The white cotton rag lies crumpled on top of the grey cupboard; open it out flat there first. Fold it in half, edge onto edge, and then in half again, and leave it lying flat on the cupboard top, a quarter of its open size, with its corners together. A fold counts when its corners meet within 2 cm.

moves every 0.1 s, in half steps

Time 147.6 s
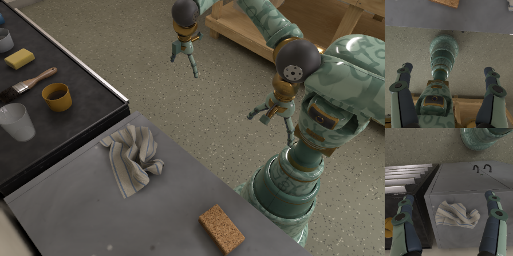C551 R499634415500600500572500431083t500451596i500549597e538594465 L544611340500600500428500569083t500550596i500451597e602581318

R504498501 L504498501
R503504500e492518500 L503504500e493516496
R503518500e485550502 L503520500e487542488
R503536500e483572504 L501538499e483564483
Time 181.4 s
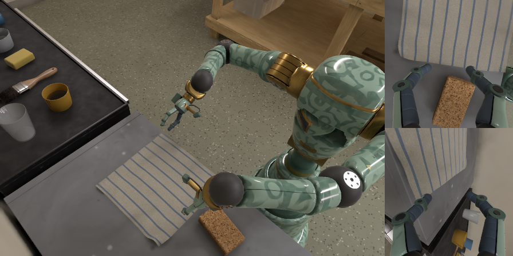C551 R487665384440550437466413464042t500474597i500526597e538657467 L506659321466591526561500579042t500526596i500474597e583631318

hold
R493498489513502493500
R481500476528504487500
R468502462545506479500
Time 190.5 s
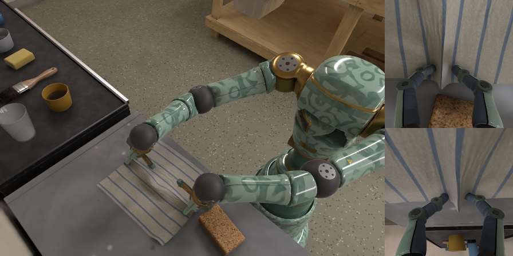C551 R464679363474594523434500425018t500495596i500523596e513654402 L506679327481597517566500575018t500509596i500480596e577638327

Rt500504501 Lt500496500
Rt500504500 Lt500496500
Rt500504500 Lt500497501
Rt500501499i500495500 Lt500497501
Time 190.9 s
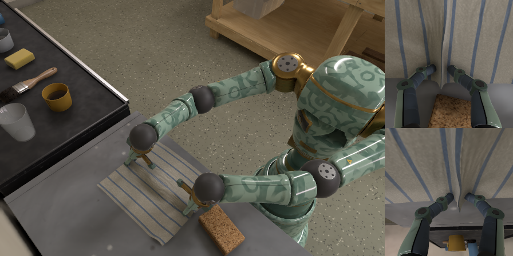C551 R464679363474594523434500425011t500501596i500523596e513654402 L506679327481597517566500575012t500503596i500480596e577638327

Rt500504497i500488498 Lt500497501
Rt500506496i500485497 Lt500496500
Lt500500499i500502500
Rt500505498i500491498 Lt500497497i500509498
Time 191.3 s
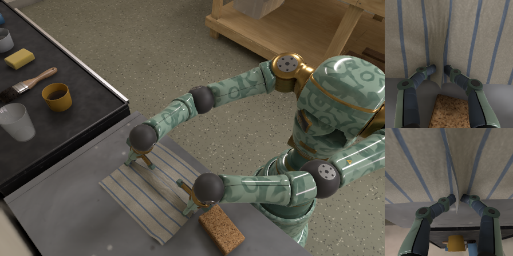C551 R464680363474594523434500425001t500504593i500516595e513654402 L506679326481597517566500575007t500499595i500481596e577638327

Lt500494496i500514496
hold
Rt500505498i500490498 Li500509498
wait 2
R504494502t500505497 L506492503t500495498i500510498
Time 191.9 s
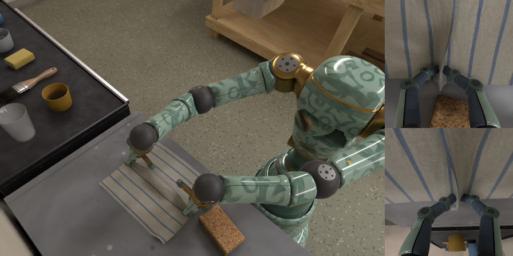C551 R464679363474594523434500425001t500505594i500516595e513654402 L506680326481597517566500575000t500497594i500486595e577638327

R502482502t500510494i500483494 L509480507500496502500t500491495i500516494
R502464500502496502500t500512492i500479491 L512464515500492502500t500488492i500520491
R502450498506488505500t500513491i500478491 L517450524502486500500t500487492i500521490
R498444498511476507500 L520444542512474497500
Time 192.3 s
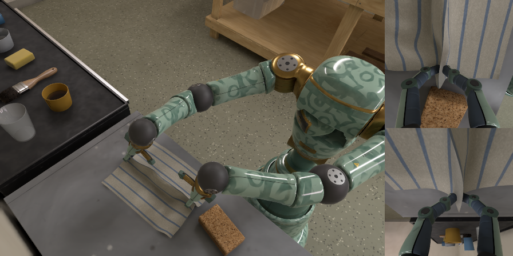C551 R463672363471593524439501421000t500505595i500516596e512651402 L507672330479596516560499580000t500497594i500486596e580635323

R494444497515464508500 L520444557521464492500
R492444495519456510500i500478490 L521446567527458489500
R492446495521450512500 L522446575532456487500t500487491
R492448495523448515500 L522448575533454490500
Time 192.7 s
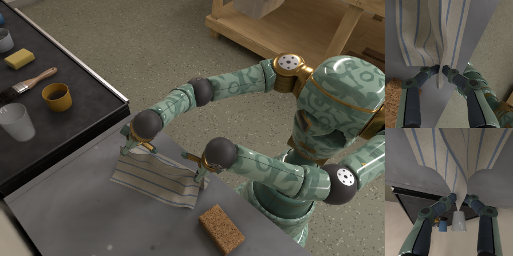C551 R461662362458587524463508407000t500505595i500516596e511645402 L510662343480594528536481591000t500496595i500486596e581631321

R490448497523450515500 L520450575533454490500
R488454499523454513500 L512456576535456490500
R485464504523456509500 L500464576539460494500
R481476512523460507500 L485478579544464501500
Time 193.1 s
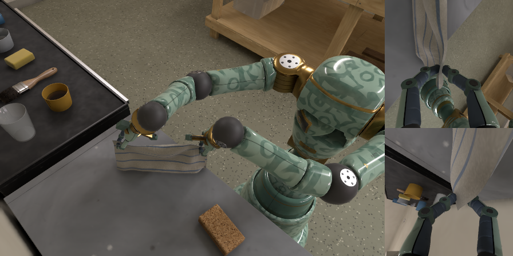C551 R457652362441578521499525403000t500505595i500516596e510641405 L511652362472584547502452588000t500496595i500486596e581631320

R478486516523464507500 L475488580548466505500
R478490518524468505500 L469492577547468507500i500522490
R478492520524468505500 L467492577547468507500
R478492520524470505500 L470494575547470507500
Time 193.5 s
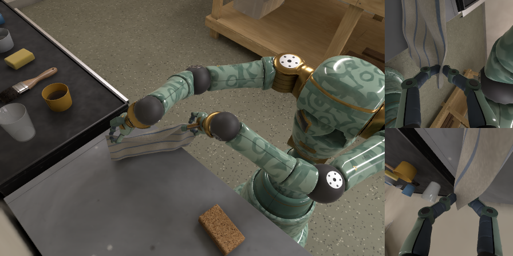C551 R451650366434573518521542412000t500505595i500516596e510640409 L504650379456562564486424564000t500496595i500486596e579637324

R480492518522472504500 L472496571543472509500
R486492515516478502500 L480496554531478507500
R493496509510486501500 L488496535522486504500
R498496504506492503500 L496496516
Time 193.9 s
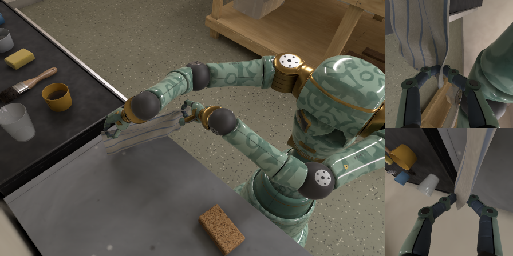C551 R448649368430570516532551420000t500505595i500516596e509639412 L499649389445547569482412545000t500496595i500486596e577643328

L502498504504498500500
R504498500500500500500
hold
hold
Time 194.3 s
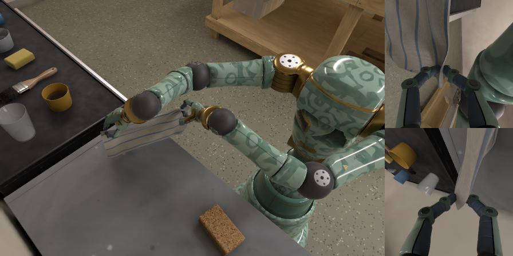C551 R447649368430569516533552421000t500505595i500516596e509639413 L499649389444545569482412543000t500496595i500486596e577643329

hold
hold
L502498500
hold
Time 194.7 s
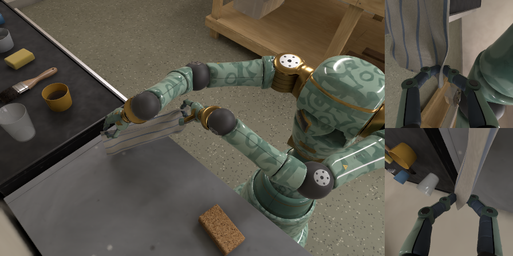C551 R447649368430569516533551421000t500505595i500516596e509639413 L499649389444545569482412543000t500496595i500486596e577643329

hold
hold
hold
hold
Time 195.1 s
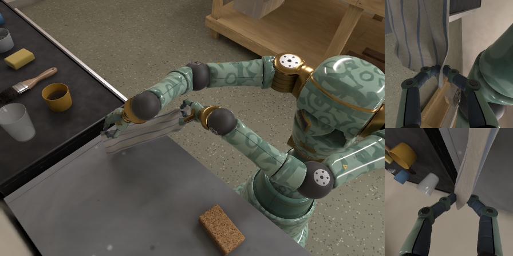C551 R447649368430569516533551421000t500505595i500516596e509639413 L498649389444545569482412543000t500496595i500486596e577643329

hold
hold
hold
hold
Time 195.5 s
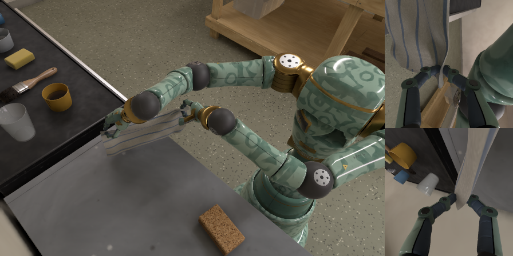C551 R447649368430569516533551421000t500505595i500516596e509639413 L498649389444545569482412543000t500496595i500486596e577643329

R507504495t500514490i500476489 L507506495t500486490i500524488
R509514489t500515489i500475488 L509514487t500485489i500525487
R513528475502500500500i500475487 L515528475498500502500
R518540464506500503500i500474487 L518540466496500500500
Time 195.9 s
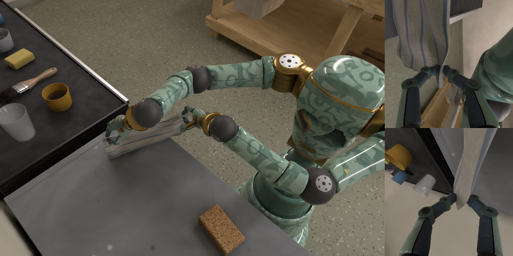C551 R449654365430569517532552421000t500505595i500516596e509641411 L500654385444546569482412544000t500496595i500486596e578645326

R523546454513500506500 L523546454494500497500
R526548447519500508500 L526548447490500497500
R529550441523500511500 L529548441488500497500
R531550439525500511500t500515488 L529548439489500495500
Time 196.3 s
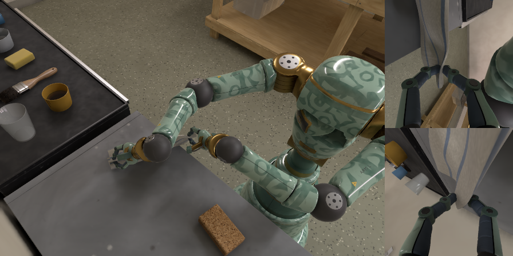C551 R454665353426561527529565430000t500505595i500516596e511645401 L505664374445552565480416550000t500496595i500486596e584650319

R531548439527500511500 L529546439487500494500
R529546439525500511500 L528546443487500494500
R526540447519500508500 L526538448490500497500
R521530456513500506500 L521528456494500497500
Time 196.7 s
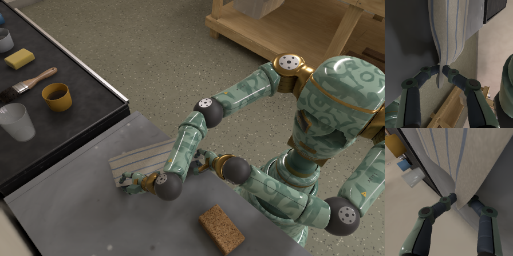C551 R459674341422551536524578442000t500505595i500516596e518649385 L510674362447559561477421557000t500496595i500486596e590653312

R515518471 L515518469
R512508485t500515489 L510510483
Rt500507493i500479491
R506498501t500493500i500490498
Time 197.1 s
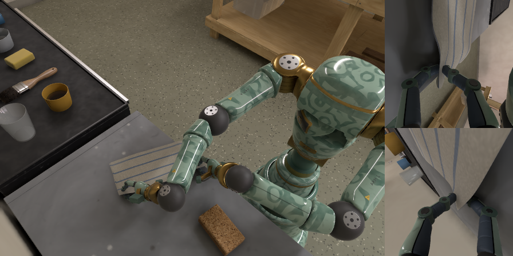C551 R460676337422550537523579443000t500504595i500515596e522650379 L511676358447560561477421557000t500496595i500486596e593655310

Rt500482501i500498500 L502498500
Rt500482501i500501501
Rt500486501
Rt500495501i500502501
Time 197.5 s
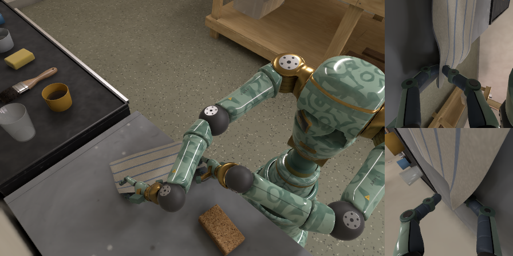C551 R460676337422550537524579443018t500484596i500514597e522650378 L511676358447560561477421557000t500496595i500486596e593655310

hold
R502496502500500502500t500501500
R498496500495500511500t500501500
R492492499488500521500
R482484500481500530500
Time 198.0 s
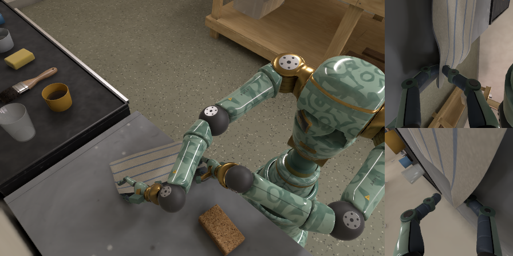C551 R459675337418546535518578439018t500485597i500514597e522650379 L511676358447559561477421557000t500496595i500486596e593655310

R475470503478500532500
R476450517493500511500
R482432536506500487500t500494500i500506500e478458522
R498428554505500468500t500492500i500508500
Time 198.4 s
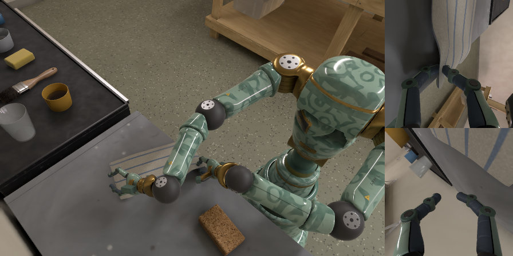C551 R453666340415541532511575435020t500484597i500515597e518646383 L511676358447559561477421557000t500496595i500486596e593655310

R514436570494502461500
R535456588470506462500
R551474602447512468500
R560484611433514471500
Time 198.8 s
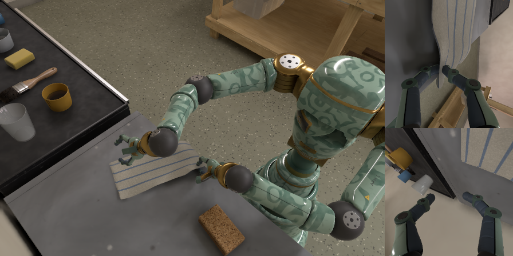C551 R459657357430568524526555421033t500477597i500522597e510643405 L511676358447560561477421557000t500496595i500486596e593655310

R564486612427516472500
R566488614425516472500
R566490612427516472500e545478676
R565492604432514474500
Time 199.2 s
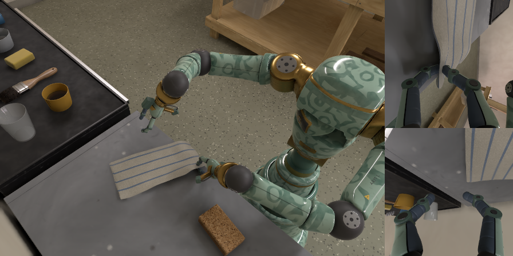C551 R472655381447584488522500402034t500477597i500522597e514644441 L511676358447560561477421557000t500496595i500486596e593655310

R562496591436512475500
R565508569438512475500e613394627
R569522548434516475500
R574542526432516474500
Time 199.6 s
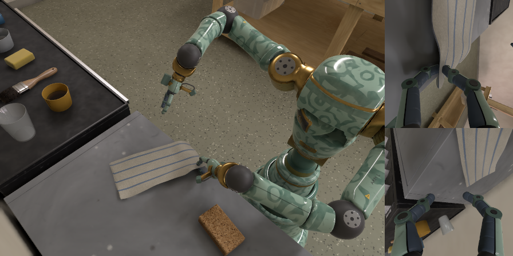C551 R486658395460579454508453412034t500477597i500522597e537623469 L511676358447559561477421557000t500496595i500486596e593655310

R576556506436514477500
R575562492438514477500
R574562488442514480500
R563550491452510483500e517524514
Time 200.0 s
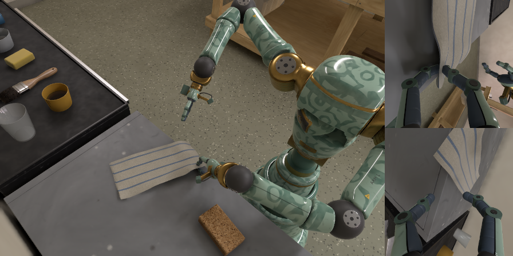C551 R502671395465558427488419442034t500477597i500522597e549620475 L511676358447560561477421557000t500496595i500486596e593655310

R547534491465506488500e512544515
R527518493481504494500e507544509
R513508495492500497500e501518506
Re496504500
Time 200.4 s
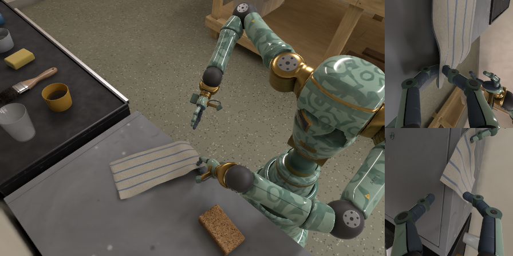C551 R508675394466547418482411457034t500477597i500522597e551627478 L511676358447560561477421557000t500496595i500486596e593655310

hold
hold
hold
hold
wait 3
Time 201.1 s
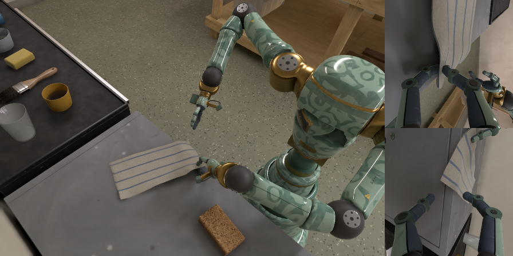C551 R508675394466547418482412457034t500477597i500522597e551627478 L511676358447560561477421557000t500496595i500486596e593655310

R501508492t500496500i500504500 L504498500
R498520482
R495530471
R494536465t500501500i500501500
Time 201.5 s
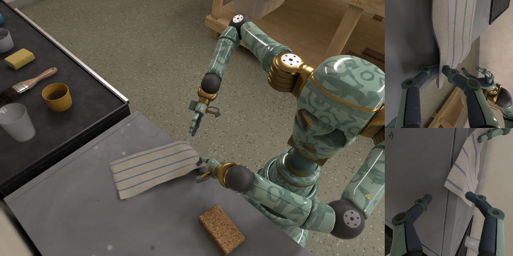C551 R507680390466547418482412457040t500474597i500525597e550638478 L511676358447560561477421557000t500496595i500486596e593655310

R490526465t500501500i500499500
R490510465i500499500
R490500465
R490494467
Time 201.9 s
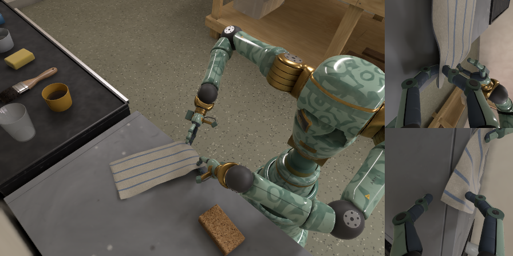C551 R504683381466547418482412457039t500475597i500525597e543647474 L511676358447560561477421557000t500496595i500486596e593655310

R493492475
R496492483
R499496490e483492490
hold
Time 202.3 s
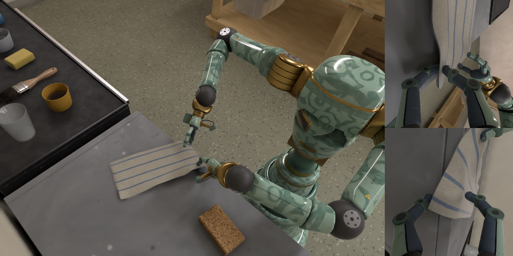C551 R502682378466547419482412457039t500475597i500525597e539647471 L511676358447560561477421557000t500496595i500486596e593655310

hold
hold
Rt500505500i500495500
hold
Rt500505500i500495500
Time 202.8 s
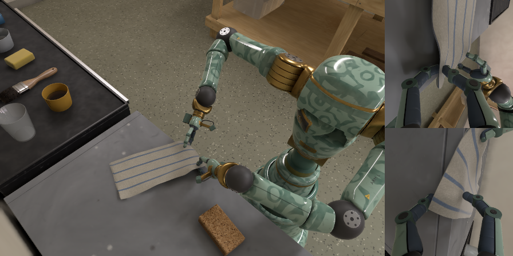C551 R502682378466547418482412457032t500478597i500522597e539647471 L511676358447560561477421557000t500496595i500486596e593655310

Rt500506500i500495500
Rt500506500i500495500
Rt500506500i500495500
Rt500506500i500495500
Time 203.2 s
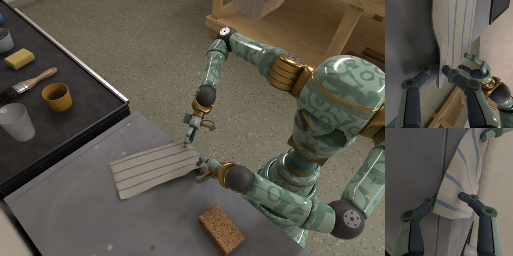C551 R503682378466547418482412457019t500486597i500516597e539647471 L511676358447560561477421557000t500496595i500486596e593655310

Rt500506500i500495500
Rt500506500i500495500
Rt500506500i500494500
Rt500506500i500494500
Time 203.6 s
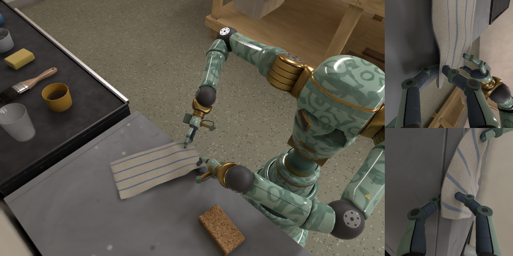C551 R503682378466547418482412457009t500492597i500512597e539647471 L511676358447560561477421557000t500496595i500486596e593655310

Rt500506499i500493499
R502498500t500506499i500492499
Rt500506499i500496498
Rt500506499
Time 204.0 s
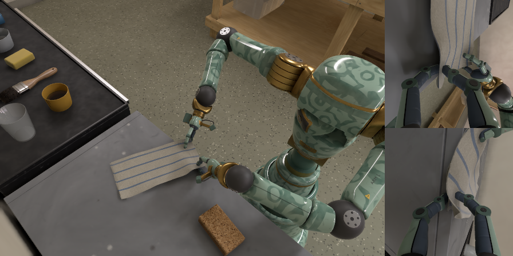C551 R503682378466547418482412457004t500498597i500513598e539646471 L511676358447560561477421557000t500496595i500486596e593655310

Rt500504498i500489496
Rt500509494i500479491
Rt500514490i500472485
Rt500515490i500470483
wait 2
R502490500502500498500i500471483 L502492500500500498500i500524487
R500478498503500494500 L500484498502498496500t500486490i500524488
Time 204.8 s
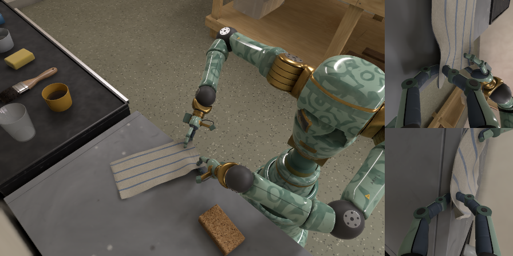C551 R502682378466547418482412457002t500499596i500512598e538646471 L511676358447560561476421557000t500496595i500486596e593655310

R496460496505498492500 L498474496503496492500i500523488
R494444495505496489500 L498464496505496489500
R494430495507494487500 L502454498507494487500i500523489
R496422496510490483500 L506442501510490485500
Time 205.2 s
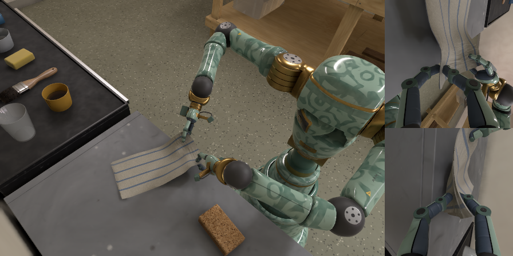C551 R501671377472553420476415453001t500499596i500511598e536641470 L510669357450561561468421553000t500496595i500486596e591650310

R504410502512486479500 L513424509512486479500t500487491i500522489
R509398509515482475500 L522410519515482475500
R512392515517478474500 L527398525517480474500
R514390516517478472500 L529392527519478474500
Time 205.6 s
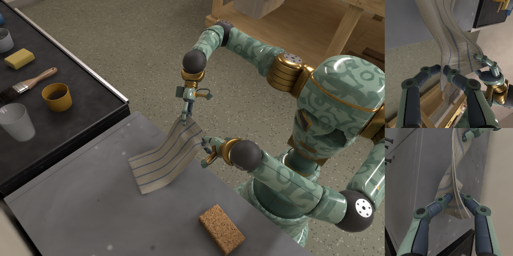C551 R502651379492564424469426440001t500499596i500511598e532638467 L514651361453563562449424540000t500496595i500486596e590639309

R514390518517478472500 L531392530519478474500
R516394520517478474500 L531396530519478474500
R523406525517478478500 L535406534517480478500
R527420527514482481500 L538420538514482481500
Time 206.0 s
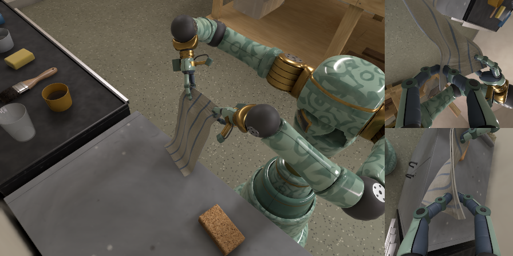C551 R504631383514572432467438429001t500499596i500511598e524632458 L519631366455563563432430522000t500496595i500486596e590625311

R529442527511488487500 L538442536509486487500
R527464525509492493500 L533464530507490493500
R518482518504494496500 L522482521
R509494507 L511492509502498498500
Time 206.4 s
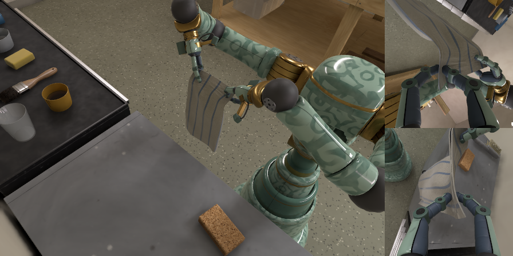C551 R510620389526575439469447421001t500499596i500511597e522630456 L526620374454563563425435511000t500496595i500486596e591618311

L506498503
R504500500
hold
hold
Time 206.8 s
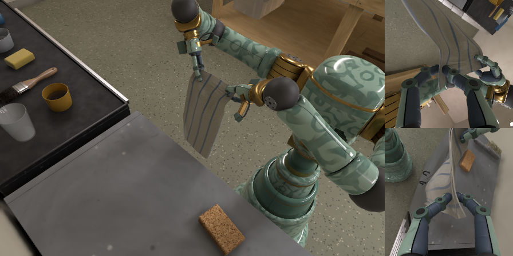C551 R510620389527575439469447421001t500499596i500511597e523630456 L526620374454563563425435511000t500496595i500486596e592618311

hold
hold
hold
hold
